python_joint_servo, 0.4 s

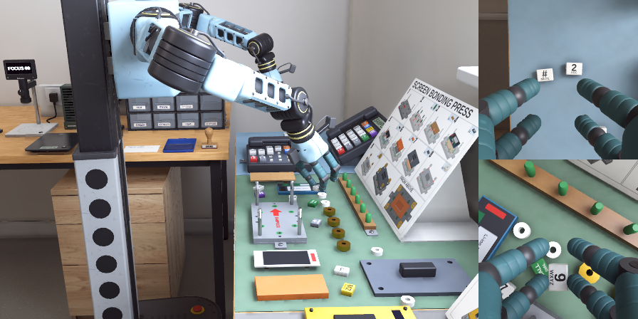R joints 86 85 -114 125 60 -42 116, 437 -293 73, 43 19 -88, 42 -91 0, 14, tips 19 -15 131, 19 15 131, -19 16 131, -19 -16 132. L joints 96 76 -112 120 -110 62 -47, 459 298 111, 30 -4 -95, -13 -99 0, 30, tips 19 23 131, 19 -23 131, -19 -24 131, -19 23 131. Torso joints 715. Base. Camera 110 -1344 501, 12 94 -33, 99 -13 -2
right.servo_j([1.507, 1.483, -1.982, 2.181, 1.052, -0.737, 2.022])
right.gripper.move(0.014)
right.move_thumb(0.019, -0.015, 0.131)
right.move_index(0.019, 0.015, 0.131)
right.move_middle(-0.019, 0.016, 0.131)
right.move_ring(-0.019, -0.016, 0.132)
left.servo_j([1.678, 1.319, -1.960, 2.101, -1.916, 1.074, -0.821])
left.gripper.move(0.030)
left.move_thumb(0.019, 0.023, 0.131)
left.move_index(0.019, -0.023, 0.131)
left.move_middle(-0.019, -0.024, 0.131)
left.move_ring(-0.019, 0.023, 0.131)
torso.move(0.715)
base.move(0.000, 0.000, 0.000)

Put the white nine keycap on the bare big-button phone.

right.servo_j([1.521, 1.151, -2.002, 2.210, 1.060, -0.742, 1.952])
right.move_middle(-0.019, 0.012, 0.130)
right.move_ring(-0.019, -0.011, 0.129)
left.servo_j([1.678, 1.320, -1.960, 2.102, -1.916, 1.074, -0.821])
left.gripper.move(0.031)
left.move_index(0.019, -0.024, 0.131)
left.move_ring(-0.019, 0.024, 0.131)
